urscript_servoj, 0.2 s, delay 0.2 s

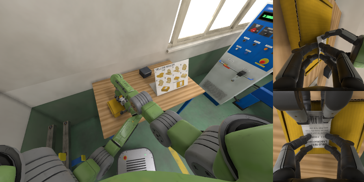R joints -28 47 16 19 33 -103 -55, 585 70 88, -5 -2 -100, -42 91 0, 35, tips 18 -26 146, 18 25 146, -18 25 146, -18 -26 146. L joints -43 -17 42 69 -23 -89 -81, 522 37 103, 71 33 -62, 56 26 79, 0, tips 19 7 146, 18 -8 147, -18 -7 146, -18 8 146. Torso joints 807. Base. Head -7 53. Camera 102 -10 826, 60 -7 -80, -12 -99 0
servoj([-0.4848, 0.8270, 0.2731, 0.3364, 0.5677, -1.8048, -0.9569]) # right
rq_move(183) # right
set_thumb([0.018, -0.026, 0.146]) # right
set_index([0.018, 0.025, 0.146]) # right
set_middle([-0.018, 0.025, 0.146]) # right
set_ring([-0.018, -0.026, 0.146]) # right
servoj([-0.7449, -0.3038, 0.7311, 1.2044, -0.3971, -1.5557, -1.4054]) # left
rq_move(255) # left
set_thumb([0.019, 0.007, 0.146]) # left
set_index([0.018, -0.008, 0.147]) # left
set_middle([-0.018, -0.007, 0.146]) # left
set_ring([-0.018, 0.008, 0.146]) # left
set_torso([0.807])
set_base([0.000, 0.000, 0.0000])
set_head([-0.1242, 0.9209])

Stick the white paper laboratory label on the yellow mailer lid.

servoj([-0.4832, 0.8699, 0.1993, 0.3132, 0.5512, -1.7659, -0.9765]) # right
rq_move(181) # right
set_thumb([0.018, -0.026, 0.147]) # right
set_index([0.018, 0.026, 0.146]) # right
set_middle([-0.018, 0.028, 0.148]) # right
set_ring([-0.018, -0.027, 0.149]) # right
servoj([-0.7246, -0.3695, 0.7496, 1.2694, -0.3957, -1.4648, -1.5315]) # left
rq_move(228) # left
set_thumb([0.019, 0.014, 0.146]) # left
set_index([0.018, -0.016, 0.146]) # left
set_middle([-0.018, -0.015, 0.146]) # left
set_ring([-0.018, 0.014, 0.146]) # left
set_torso([0.806])
set_head([-0.1232, 0.9208])
